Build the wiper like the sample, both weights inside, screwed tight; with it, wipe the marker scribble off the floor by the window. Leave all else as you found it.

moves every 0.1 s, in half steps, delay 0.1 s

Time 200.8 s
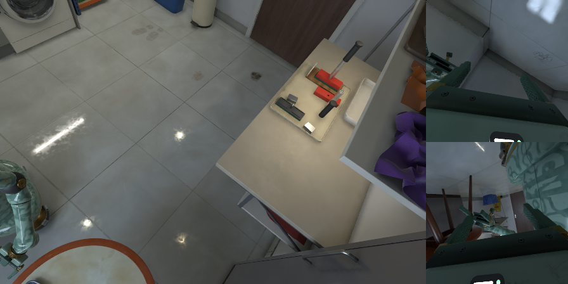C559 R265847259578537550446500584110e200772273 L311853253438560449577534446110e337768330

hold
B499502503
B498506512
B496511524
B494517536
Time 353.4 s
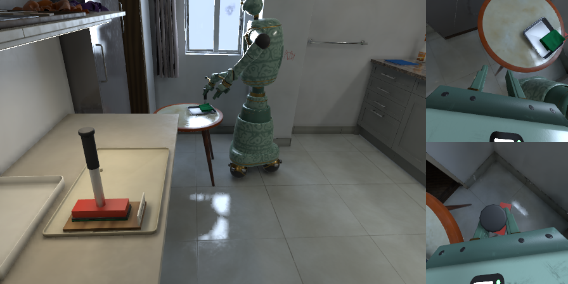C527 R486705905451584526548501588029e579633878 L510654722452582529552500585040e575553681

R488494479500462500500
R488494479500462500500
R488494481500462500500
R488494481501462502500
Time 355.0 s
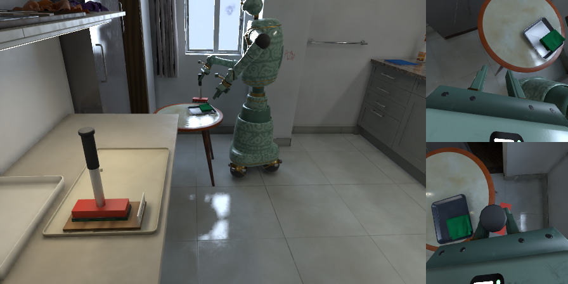C527 R473663885448584487475500597029e574628898 L510654722451582529552500585040e575553681

R481384479
R482384481
R484384481
R484384481
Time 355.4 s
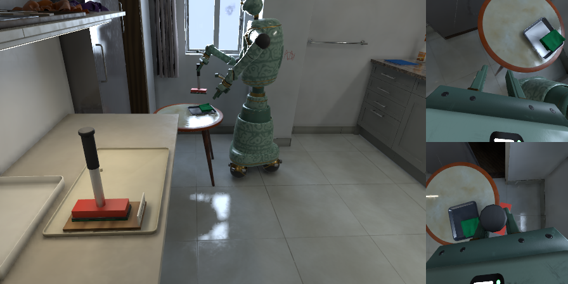C527 R470640880448584486475500597029e564625896 L510654722451582529552500585040e575553681

R483382479
R483382479
R483384479
R484384481
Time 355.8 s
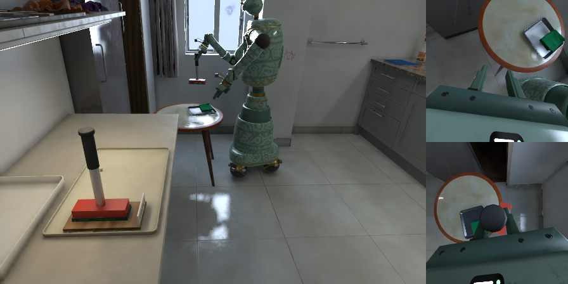C527 R466616875448584486475500597029e549618891 L510654722451582529552500585040e575553681

R484382481e433438483
R483384479e439424524
R486390480e445412562
R490400485e456406575
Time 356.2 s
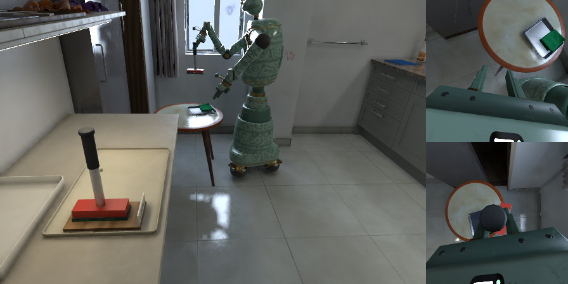C527 R463593870448584487475500597029e535604889 L510654722451582529552500585040e575553681

R494424490e472420560
R494448491e485442538
R498472494e493470520
Re499490509
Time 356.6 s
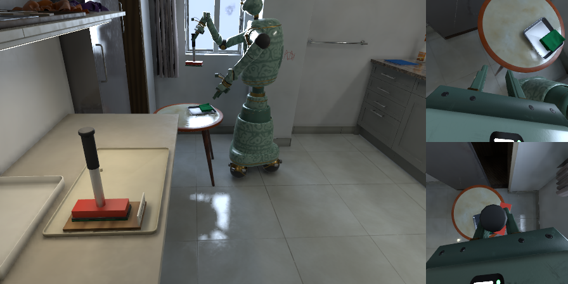C527 R461577868447584487475500597029e528587901 L510654722451582529552500585040e575553681

R503494501
hold
hold
hold
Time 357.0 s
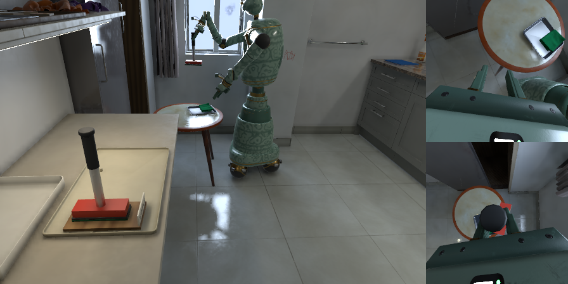C527 R460576867447584487475500597029e528585902 L510654722451582529552500585040e575553681

B500501500
B499504501
B497508501
B495513501
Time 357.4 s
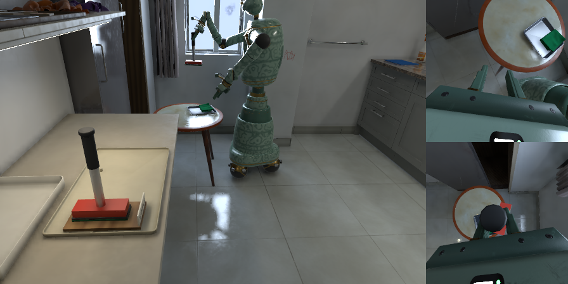C527 R460576867447584486475500597029e528585901 L510654721451582529552500585040e575553681

B494517502
B493520503
B491524503
B490528503
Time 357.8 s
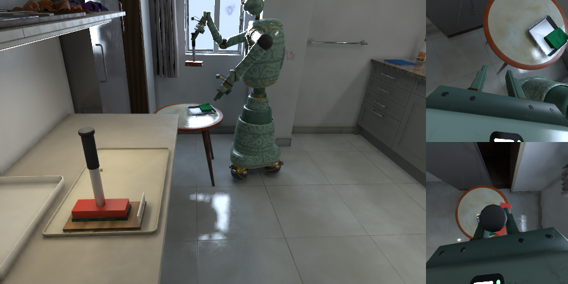C527 R461576857447584486474500597029e528585893 L512654712451582529551500586040e577553673

B489531504
B488533504
B487536504
B487539504
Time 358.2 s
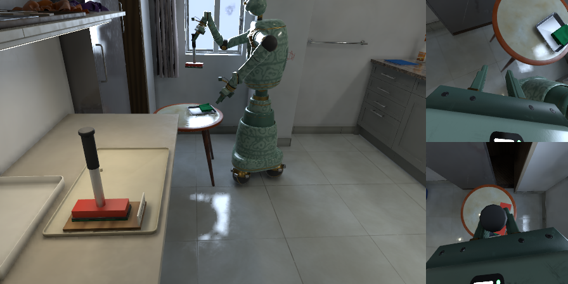C527 R463576841447584486473500596029e529585879 L516654697451582528550500586040e581553659

B486541505
B485542505
B484543505
B484544505
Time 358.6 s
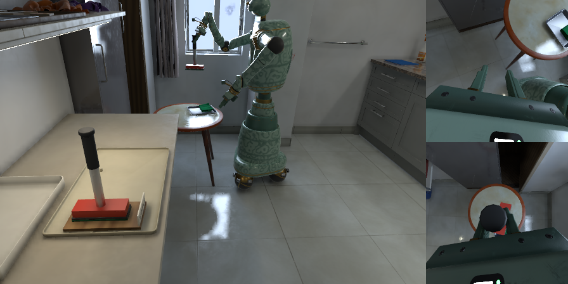C527 R465576820447584485472500596029e531585859 L520654677451582528549500587040e586553640

B484545506
B484545506
B484545506
B484544505
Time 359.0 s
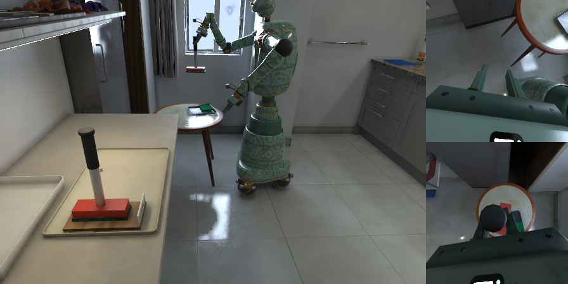C527 R468576797448584484470500596029e534585838 L525654655450582527548500588040e592553620

B485543505
B485541505
B486539505
B487537504
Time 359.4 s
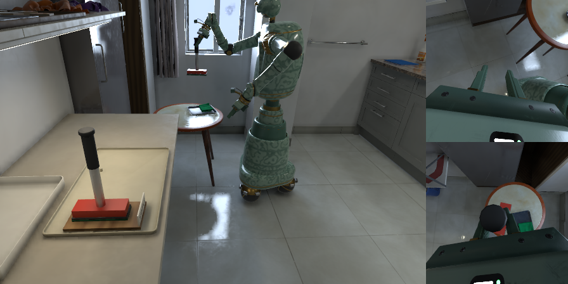C527 R472576776448584483469500595029e536585817 L531654634450582526546500589040e598553600

B488535504
B488533504
B489529504
B491526503
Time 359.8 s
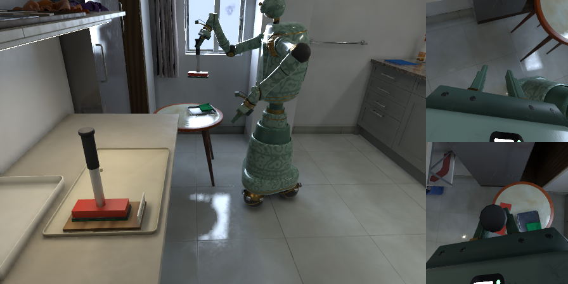C527 R474576758448584482468500595029e539585800 L536654617449582526545500589040e603553583

B492522502
B494518502
B495514502
B496511502
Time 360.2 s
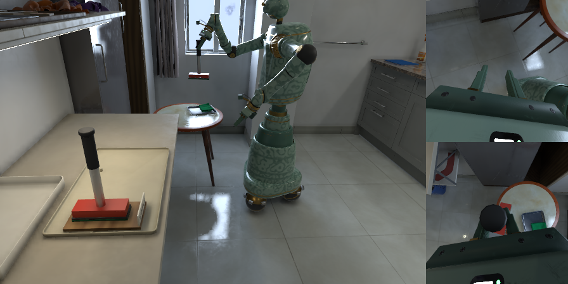C527 R476576748448584482467500594029e540585789 L538654607449582525544500590040e606553573

B498507501
hold
B502504502
B506510507
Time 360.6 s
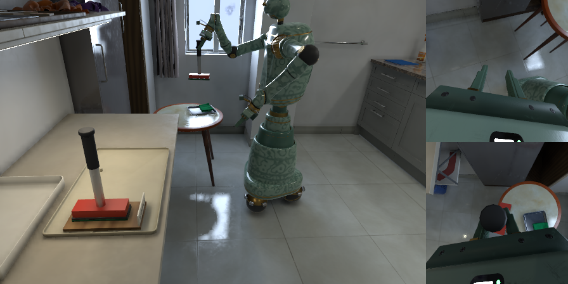C527 R477576745448584482467500594029e541585785 L539654605449582525544500590040e607553570

B510518512
B514526517
B518532521
B521537525
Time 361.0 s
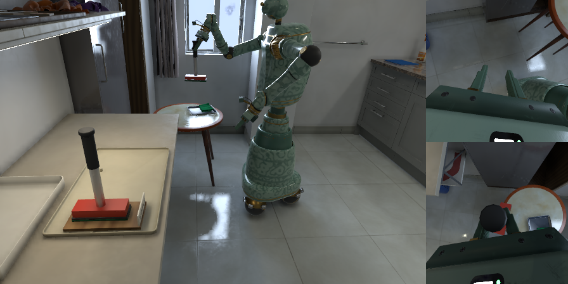C527 R469576731449584480463500593029e533585776 L538654593448582523540500591040e607553563

B523542527
B525547530
B527549532
B528551534
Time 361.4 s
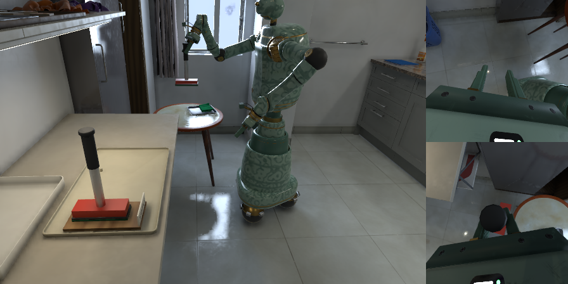C527 R456576700451584476455500589029e516585752 L535654569446582518532500595040e607553545

B528552534
B528552534
B527550533
B526548531
